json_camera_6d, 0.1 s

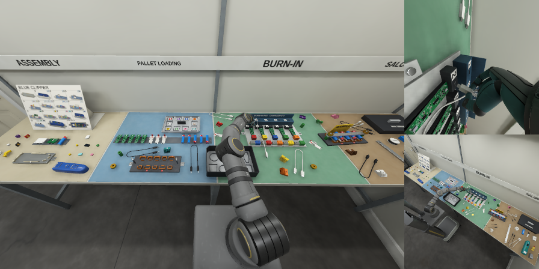R 361 -82 931, 75 41 51, 0 -78 63, 0, tips 15 29 91, 16 46 92, 6 38 53. Base. Head 0 48. Camera 698, 0 -67 -74
{"arm": {"position": [0.361, -0.082, 0.931], "rotation": [-0.656, 0.474, 0.587, 0.003, -0.777, 0.629], "gripper": 0.000, "thumb": [0.015, 0.029, 0.091], "index": [0.016, 0.046, 0.092], "middle": [0.006, 0.038, 0.053]}, "base": [0.000, 0.000, 0.000], "head": [0.000, 0.839]}

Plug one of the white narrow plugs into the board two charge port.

{"arm": {"position": [0.357, -0.082, 0.929], "rotation": [-0.529, 0.521, 0.669, 0.002, -0.788, 0.616], "gripper": 0.000, "thumb": [0.016, 0.044, 0.083], "index": [0.019, 0.031, 0.080], "middle": [0.006, 0.038, 0.053]}, "base": [0.000, 0.000, 0.000], "head": [-0.001, 0.839]}
